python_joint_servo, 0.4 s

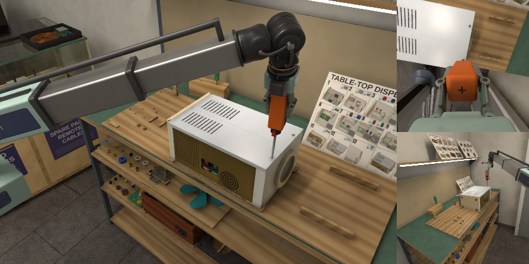R joints 50 106 207 207 13 -99 -60, 651 -627 363, 25 6 -97, 22 -98 0, 41. Torso joints 712. Base. Camera -32 -926 829, 61 52 -60, 63 -77 -2
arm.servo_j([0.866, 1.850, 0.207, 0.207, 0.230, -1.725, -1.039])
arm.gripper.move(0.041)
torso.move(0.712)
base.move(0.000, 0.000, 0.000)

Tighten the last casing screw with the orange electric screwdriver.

arm.servo_j([0.867, 1.848, 0.207, 0.207, 0.237, -1.718, -1.040])
arm.gripper.move(0.032)
